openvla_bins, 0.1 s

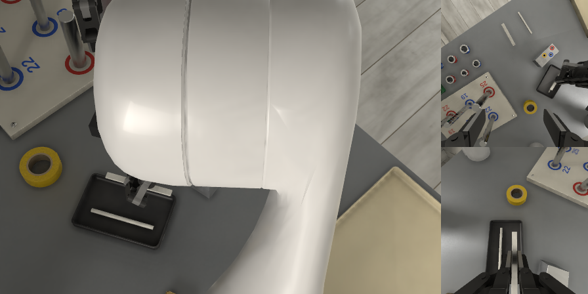R -117 41 837, -42 32 85, 29 -84 46, 7. L -166 -171 780, 0 49 87, 19 86 -48, 85. Camera 855, 2 -48 -88

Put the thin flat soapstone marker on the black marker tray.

123 130 131 128 128 128 0 128 128 128 128 128 128 255
